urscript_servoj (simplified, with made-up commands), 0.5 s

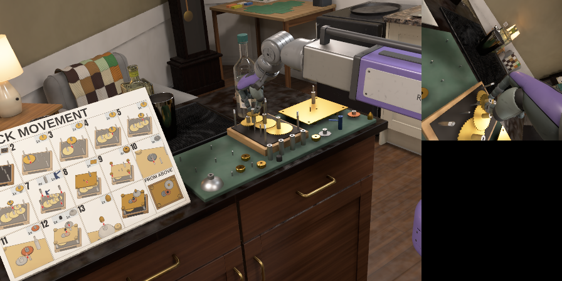R joints -29 95 111 -8 -55 -11, 681 327 117, 18 -19 -97, 79 61 3, 0, tips 15 41 122, 16 64 123, 6 34 77, -8 30 70, -17 31 63. Torso joints 710. Base. Camera -411 626 599, 88 -13 -45, -21 -97 -12
servoj([-0.5041, 1.6598, 0.111, -0.1344, -0.9551, -0.1950])
rq_move(255)
set_thumb([0.015, 0.041, 0.122])
set_index([0.016, 0.064, 0.123])
set_middle([0.006, 0.034, 0.077])
set_ring([-0.008, 0.030, 0.070])
set_little([-0.017, 0.031, 0.063])
set_torso([0.710])
set_base([0.000, 0.000, 0.0000])

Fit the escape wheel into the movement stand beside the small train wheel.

servoj([-0.5042, 1.6295, 0.109, -0.1374, -0.9249, -0.1898])
set_thumb([0.015, 0.047, 0.120])
set_index([0.017, 0.060, 0.121])
set_middle([0.006, 0.034, 0.078])
set_ring([-0.008, 0.029, 0.068])
set_little([-0.016, 0.032, 0.064])
